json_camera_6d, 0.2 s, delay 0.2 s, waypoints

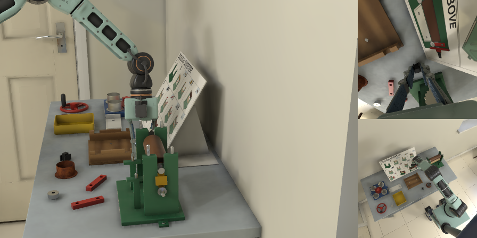R -105 120 1526, 2 100 8, 100 -2 3, 24. Base. Camera 658, -1 -94 -33
{"arm": {"position": [-0.105, 0.120, 1.526], "rotation": [-0.030, -0.076, 0.997, 0.999, -0.022, 0.028], "gripper": 0.024}, "base": [0.000, 0.000, 0.000]}

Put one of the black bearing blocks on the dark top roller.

{"arm": {"position": [-0.105, 0.119, 1.526], "rotation": [-0.034, -0.089, 0.995, 0.999, -0.032, 0.032], "gripper": 0.000}, "base": [0.000, 0.000, 0.000]}
